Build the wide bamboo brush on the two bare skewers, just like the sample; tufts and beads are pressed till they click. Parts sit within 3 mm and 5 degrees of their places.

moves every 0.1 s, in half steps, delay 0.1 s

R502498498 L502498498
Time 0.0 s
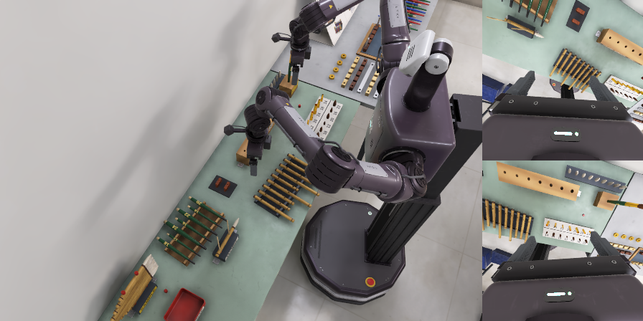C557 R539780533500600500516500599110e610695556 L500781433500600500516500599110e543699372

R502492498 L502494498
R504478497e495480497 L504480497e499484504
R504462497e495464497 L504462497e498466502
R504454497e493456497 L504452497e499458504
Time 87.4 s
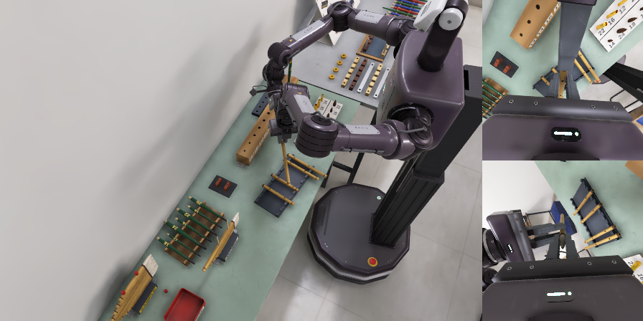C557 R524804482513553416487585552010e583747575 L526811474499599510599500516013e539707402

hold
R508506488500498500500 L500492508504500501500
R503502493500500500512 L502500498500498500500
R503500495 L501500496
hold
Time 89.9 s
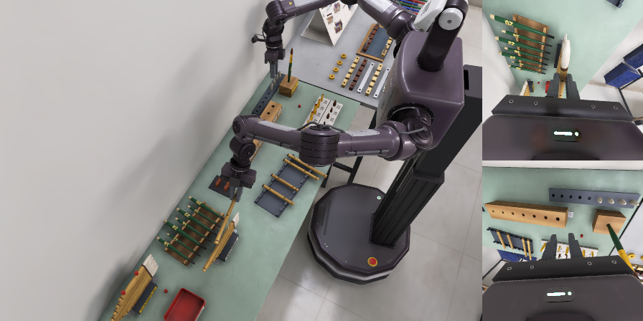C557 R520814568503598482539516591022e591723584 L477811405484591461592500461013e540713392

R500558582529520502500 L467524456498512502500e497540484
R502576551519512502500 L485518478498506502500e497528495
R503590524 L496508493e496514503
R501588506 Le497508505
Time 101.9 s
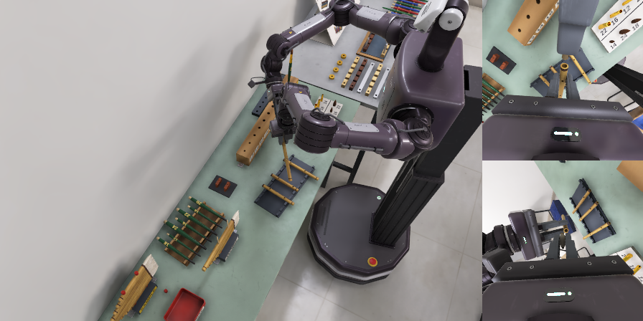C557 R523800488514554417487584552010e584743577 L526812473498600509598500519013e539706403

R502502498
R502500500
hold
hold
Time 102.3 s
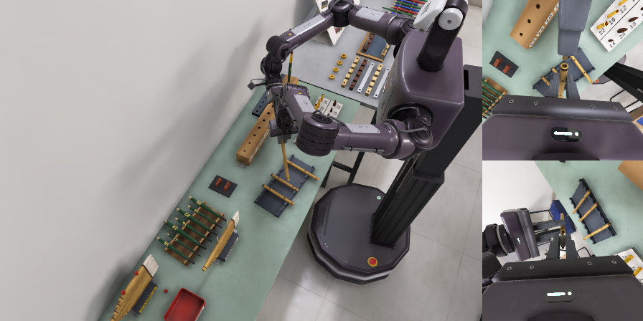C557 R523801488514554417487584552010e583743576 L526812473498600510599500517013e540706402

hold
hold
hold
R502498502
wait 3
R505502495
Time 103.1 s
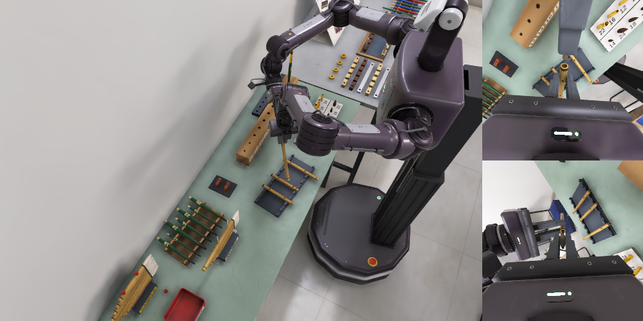C557 R523801488514554417487584552010e583743576 L526812473498600510599500517013e539706402

R506506491498502500500
R507510484
R506512480 L502498502
R504510481
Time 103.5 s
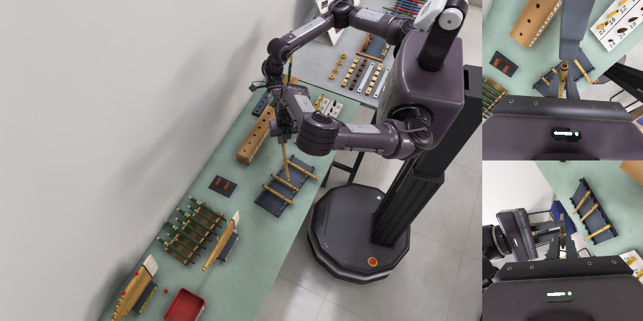C557 R524803485513553416488585552010e583746576 L526812474498600510599500517013e539706402

R504506487
R505502493
hold
hold
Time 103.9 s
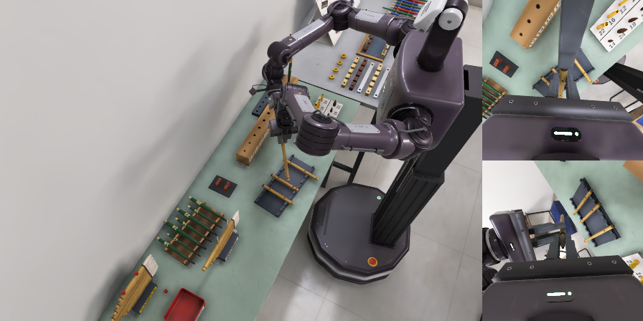C557 R524804483513553416488585552010e583746575 L526812474498600510599500517013e539706402

hold
R506504491e491494494 L501494506504500501500
R509508484500498500500e490498490 L498490511506502501500
R513510483 L497486517507502503500
R514512479500498498500 L496480523509500504500
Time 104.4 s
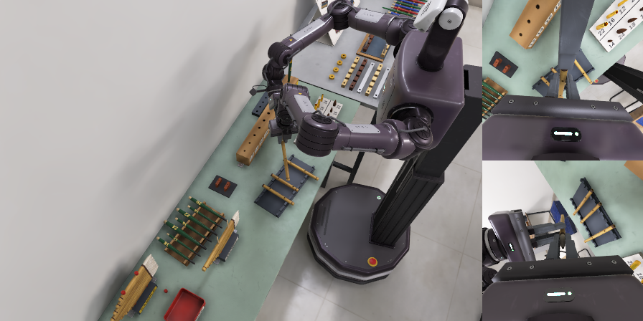C557 R524804482513553416487585552010e583746575 L526812473499599510599500516013e540706402

L495480525
R515512481
L496480523509502502500
hold
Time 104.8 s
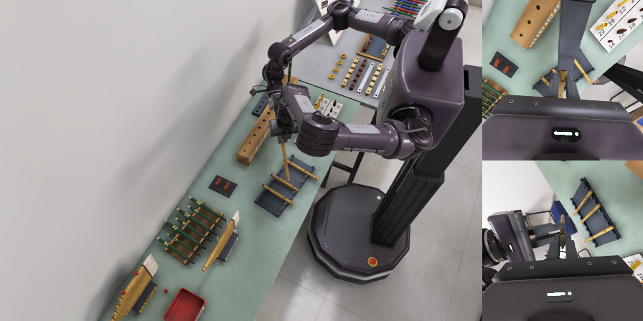C557 R524804483513553416488585552010e583746575 L526812474498599510599500517013e539706402

R513512481 L496482521
R508506488500498500500 L498490511504500501500
R504502497500500500512 L500498502502500500500
R504500497 L502500498500500500500
R504500497
hold
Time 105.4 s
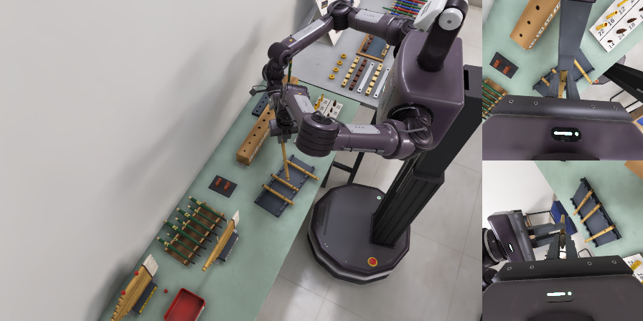C557 R524804482513553416488585552010e583746575 L526812474499599510599500516013e539707402

hold
hold
R503498504
R499488516 L503502495
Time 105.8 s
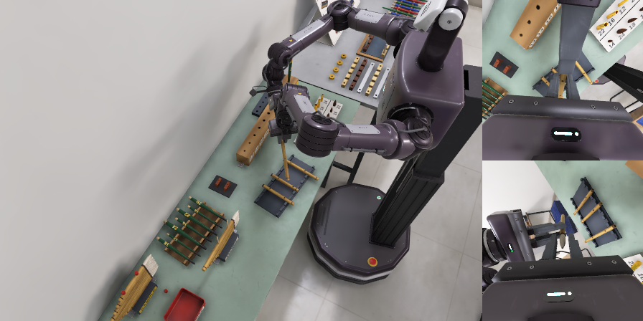C557 R524805482513553416488585552022e583746575 L526812474498599510599500516013e539707402

R496478533502500502500 L502504487
R494470560506502499500 L491504465494506499500
R493466587511506494500 L474502442485512499500
R494476605522512485500 L453498418477518498500e500502498
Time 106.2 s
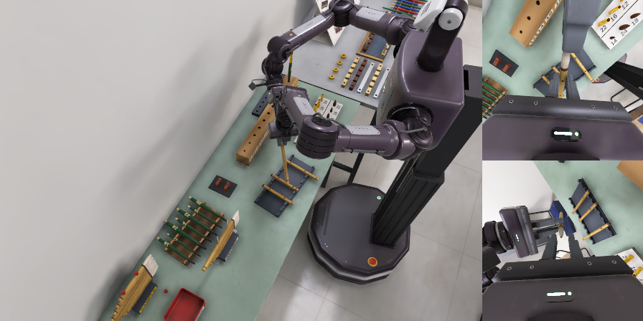C557 R523800493513555418489583554022e586740579 L524813468499600507599500513013e540706400

R498490615531518480500 L437494398469522498500e496512499
R501500616536524478500 L429490390465524499500e496506509
R503508618540528478500 L424490385465526501500e496494523
R505510617543530479500e505454503 L422490385468528502500e499488525
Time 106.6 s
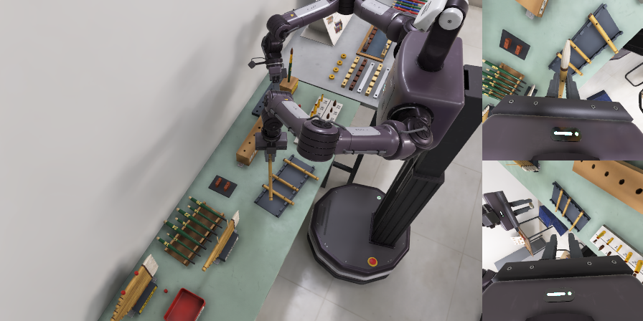C557 R522798518510571431511568572022e590731584 L509812446500599485600500496013e540706400

R505508619543532481500e504448499 L422490387470528504500e500490518
R503508620542534484500e504450497 L422490387475528505500
R503508620540536486500e503454495 L421494389479528506500e498514488
R503508620540538488500e503468495 L419500390483528507500e496536468
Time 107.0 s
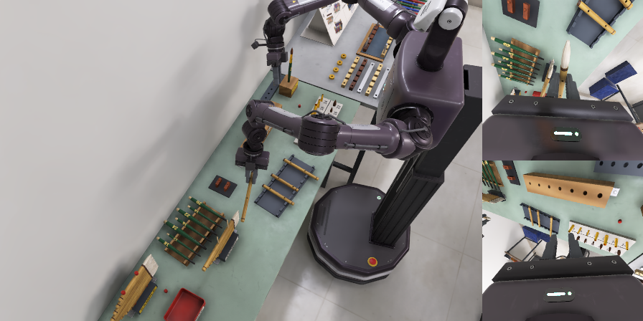C557 R523800541508586450535544582022e592722585 L493810425493594467598499478013e540705401

R501506618539538492500e502482498 L422506393487526505500e498544462
R501504618540538494500e502488500 L430514406493524504500e498550462
R503506620538540496500e500492498 L446522425496520503500e499552465
R504514611535538499500e500498500 L468524453498512502500e500544480
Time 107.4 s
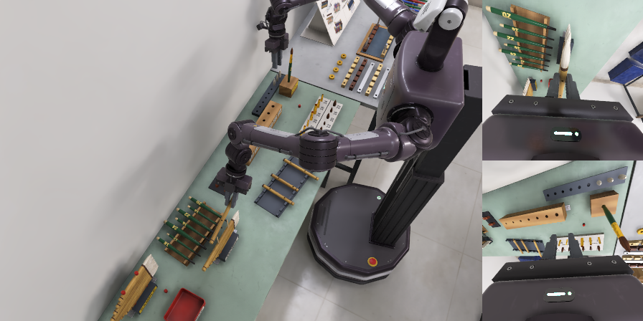C557 R523802571503598479565514575022e595716586 L474812401483590461591499458013e540715390

R503524599531532502500 L485518478498506502500e497530495
R504548571523522502500 L497508495
R504578542515514501500
R502598518
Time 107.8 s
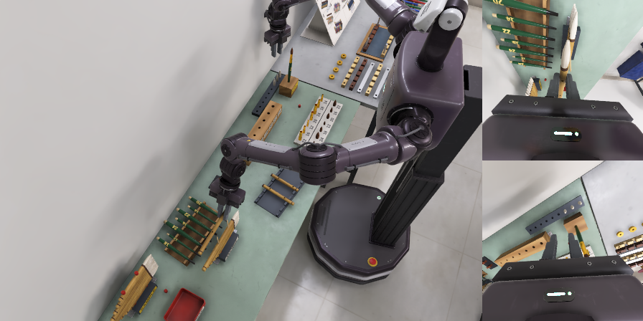C557 R524808589501600497579501562022e596718586 L471816396480590461589499454013e540719388

R500606502
R502604498500500502500e479568486
R504596497e483566485
R505570497
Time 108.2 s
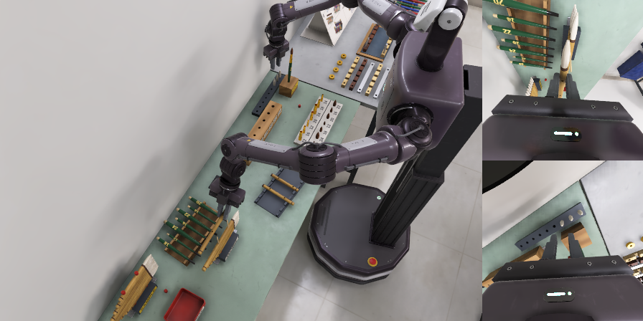C557 R524834592500600500581500559022e591734585 L471816396480590461589499454013e540719388

R504540497
R502516500
R502506498
hold
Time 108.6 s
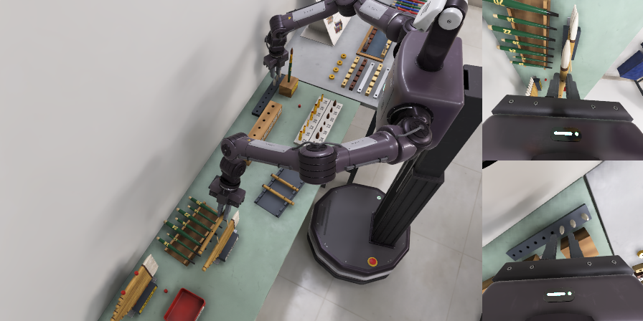C557 R524842592500600500581500559022e590737584 L471816396480590461589499454013e540719388

hold
hold
hold
L509498496
L515500493500500502500e504512487
